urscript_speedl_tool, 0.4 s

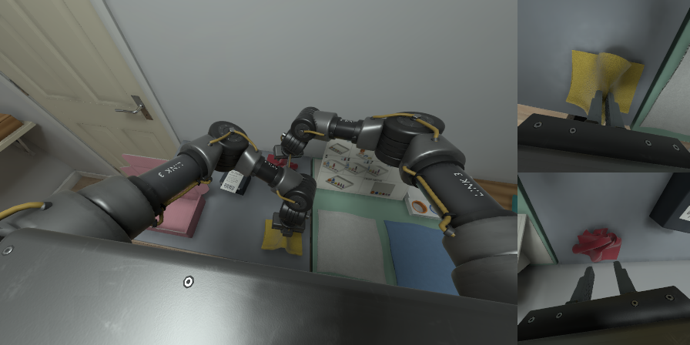R 112 608 488, -4 91 41, -100 0 -9, 36. L 103 698 192, 0 100 0, 99 0 -15, 8. Base. Head 8 56. Camera 783, 0 83 56, 100 0 0

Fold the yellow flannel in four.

speedl(in_tool([0.000, 0.000, 0.000, 0.00, 0.00, 0.00]), a=5) # right
rq_move(172) # right
speedl(in_tool([0.001, 0.056, -0.088, -0.05, 0.01, 0.00]), a=5) # left
rq_move(245) # left
set_base([0.000, 0.000, 0.000])
set_head([0.00, 0.00])
